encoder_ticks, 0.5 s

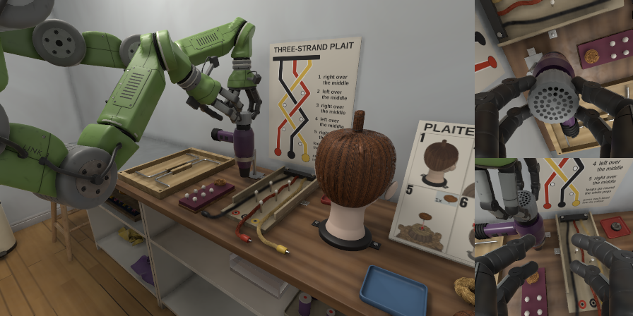R joints -21 -29 67 96 16 -103 137, 551 -90 281, 77 1 -64, 0 -100 0, 40, tips 18 -28 147, 18 28 146, -18 28 147, -18 -28 147. L joints -21 74 -5 38 129 135 137, 677 -26 244, 0 0 -100, -97 22 0, 38, tips 19 27 145, 18 -28 146, -18 -28 146, -18 27 146. Torso joints 691. Base. Camera 46 -635 419, 65 67 -35, 71 -71 -4
1807,1715,2807,3142,2232,877,3611,40,18,-28,147,18,28,146,-18,28,147,-18,-28,147,1814,2890,1991,2475,3520,3588,3608,38,19,27,145,18,-28,146,-18,-28,146,-18,27,146,691,0,0,2048

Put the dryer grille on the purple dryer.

1807,1715,2807,3142,2232,877,3611,40,18,-28,147,18,28,146,-18,28,147,-18,-28,147,1814,2880,1988,2470,3542,3556,3533,23,17,0,134,22,11,128,-14,11,128,-14,-11,128,691,0,0,2048
